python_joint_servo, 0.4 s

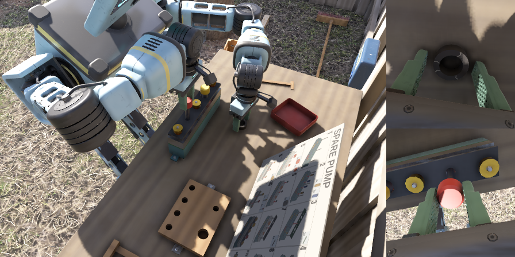R joints 146 20 -90 110 -64 90 -95, 391 -31 181, 0 0 -100, 8 -100 0, 31. L joints 119 30 -90 98 -91 90 -118, 517 119 19, 0 0 -100, -10 -100 0, 58. Torso joints 365. Base. Camera 735 -527 784, -35 53 -77, 84 54 -1
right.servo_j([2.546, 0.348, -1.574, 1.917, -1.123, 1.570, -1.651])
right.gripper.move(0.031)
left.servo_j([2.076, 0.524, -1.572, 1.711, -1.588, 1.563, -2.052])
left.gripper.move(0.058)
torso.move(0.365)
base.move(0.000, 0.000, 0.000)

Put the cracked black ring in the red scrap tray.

right.servo_j([2.489, 0.350, -1.632, 1.970, -1.202, 1.500, -1.624])
right.gripper.move(0.000)
left.servo_j([2.075, 0.523, -1.573, 1.710, -1.588, 1.562, -2.052])
left.gripper.move(0.031)
